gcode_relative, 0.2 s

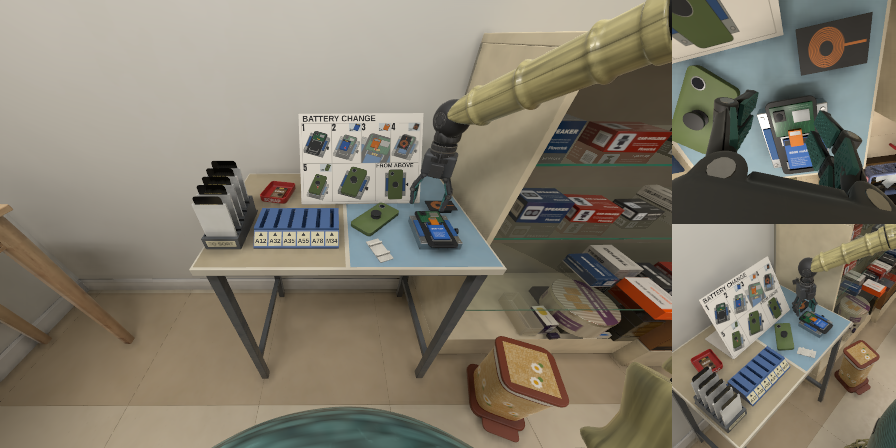R 695 -364 78, -3 2 -100, -57 -82 0, 74. Base. Camera 136 -11 468, 77 -10 -63, -12 -99 0

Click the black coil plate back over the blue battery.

G91 G1 X24.1 Y-26.9 Z-0.3 A-0.4 B-0.4 C-14.5 S74.1
M100 (base) -0.1 0.0 0.0
